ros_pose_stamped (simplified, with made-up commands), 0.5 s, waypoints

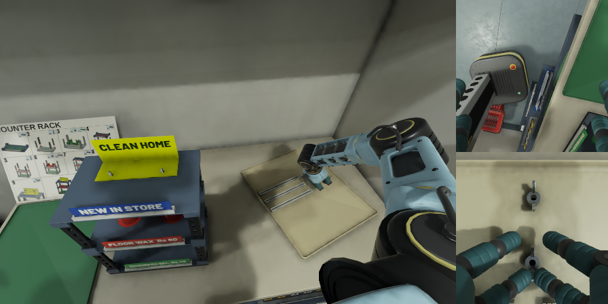R 383 -638 891, -4 -49 -87, -100 7 0, 18, tips 19 -17 131, 19 17 131, -19 8 128, -19 -7 128. L 332 400 1121, -1 -9 -100, 99 -17 0, 112, tips 19 66 131, 19 -66 131, -19 -66 131, -19 66 131. Base. Head -32 44. Camera 122 -44 1577, 61 -38 -70, -53 -85 0
right_pose: {position: {x: 0.3833, y: -0.6382, z: 0.8908}, orientation: {x: 0.658, y: -0.708, z: 0.174, w: 0.187}}
right_gripper: {position: 0.0180}
right_thumb: {thumb_x: 0.0186, thumb_y: -0.0171, thumb_z: 0.1313}
right_index: {index_x: 0.0186, index_y: 0.0170, index_z: 0.1307}
right_middle: {middle_x: -0.0186, middle_y: 0.0080, middle_z: 0.1279}
right_ring: {ring_x: -0.0186, ring_y: -0.0074, ring_z: 0.1276}
left_pose: {position: {x: 0.3324, y: 0.4004, z: 1.1212}, orientation: {x: 0.764, y: 0.644, z: -0.034, w: 0.029}}
left_gripper: {position: 0.1117}
left_thumb: {thumb_x: 0.0188, thumb_y: 0.0664, thumb_z: 0.1309}
left_index: {index_x: 0.0186, index_y: -0.0659, index_z: 0.1307}
left_middle: {middle_x: -0.0186, middle_y: -0.0660, middle_z: 0.1309}
left_ring: {ring_x: -0.0186, ring_y: 0.0657, ring_z: 0.1308}
base: {forward: 0.0000, left: 0.0000, turn_left: 0.000}
head: {pan: -0.557, tilt: 0.770}

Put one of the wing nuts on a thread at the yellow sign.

right_pose: {position: {x: 0.3838, y: -0.6329, z: 0.9136}, orientation: {x: 0.659, y: -0.707, z: 0.176, w: 0.186}}
right_gripper: {position: 0.0183}
right_thumb: {thumb_x: 0.0187, thumb_y: -0.0173, thumb_z: 0.1313}
right_index: {index_x: 0.0186, index_y: 0.0174, index_z: 0.1308}
right_middle: {middle_x: -0.0186, middle_y: -0.0037, middle_z: 0.1224}
right_ring: {ring_x: -0.0186, ring_y: 0.0038, ring_z: 0.1220}
left_pose: {position: {x: 0.3323, y: 0.4002, z: 1.1213}, orientation: {x: 0.764, y: 0.644, z: -0.034, w: 0.029}}
left_thumb: {thumb_x: 0.0188, thumb_y: 0.0662, thumb_z: 0.1310}
left_index: {index_x: 0.0186, index_y: -0.0660, index_z: 0.1306}
left_middle: {middle_x: -0.0186, middle_y: -0.0669, middle_z: 0.1313}
left_ring: {ring_x: -0.0186, ring_y: 0.0658, ring_z: 0.1307}
base: {forward: 0.0000, left: -0.0001, turn_left: 0.000}
